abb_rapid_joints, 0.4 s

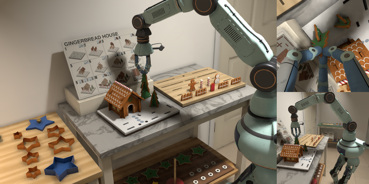R joints 17 32 76 4 67 -98, 542 -154 1041, -2 4 -100, 17 98 4, 1, tips 0 -11 146, 5 3 145, -7 5 147. Torso joints 289. Camera 101 1226 1628, 30 -85 -44, -95 -31 -5
MoveAbsJ [16.7,32.0,76.5,4.2,66.9,-98.4], vmax, fine, tool0;
g_MoveTo 1.4;
Set_thumb [0.0,-11.1,146.5];
Set_index [5.5,3.3,145.5];
Set_middle [-6.9,5.2,146.9];
Set_torso [289.3];

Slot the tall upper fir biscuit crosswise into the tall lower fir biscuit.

MoveAbsJ [16.7,32.6,77.3,4.3,65.4,-98.5], vmax, fine, tool0;
g_MoveTo 0.0;
Set_thumb [1.0,-1.0,141.4];
Set_index [-0.6,1.2,142.4];
Set_middle [6.0,-6.9,136.9];
